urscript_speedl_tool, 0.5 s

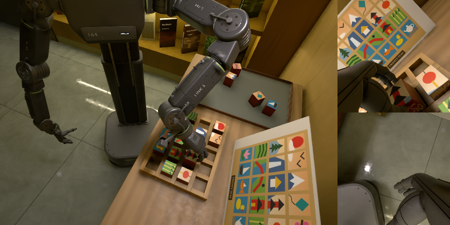R -522 1059 577, 63 61 49, -39 78 -48, 81, tips 13 -10 103, 18 89 104, 3 90 105, -11 90 102, -24 88 86. L 113 656 290, 0 100 0, -92 0 40, 39, tips 13 -13 104, 20 -65 106, 5 -65 105, -8 -36 47, -18 -35 43. Base. Camera 1608, 4 81 59, 100 -4 0

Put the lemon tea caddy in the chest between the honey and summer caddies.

speedl(in_tool([0.000, 0.000, 0.000, 0.00, 0.00, 0.00]), a=5) # right
rq_move(0) # right
set_thumb([0.000, 0.000, 0.000]) # right
set_index([0.000, 0.000, 0.000]) # right
set_middle([0.000, 0.000, 0.000]) # right
set_ring([0.000, 0.000, 0.000]) # right
set_little([0.000, 0.000, 0.000]) # right
speedl(in_tool([0.002, -0.004, 0.017, 0.00, 0.00, -0.02]), a=5) # left
rq_move(178) # left
set_thumb([0.000, 0.000, 0.000]) # left
set_index([0.000, 0.000, 0.000]) # left
set_middle([0.000, 0.000, 0.000]) # left
set_ring([0.000, 0.000, 0.000]) # left
set_little([0.000, 0.000, 0.000]) # left
set_base([0.000, 0.000, 0.000])
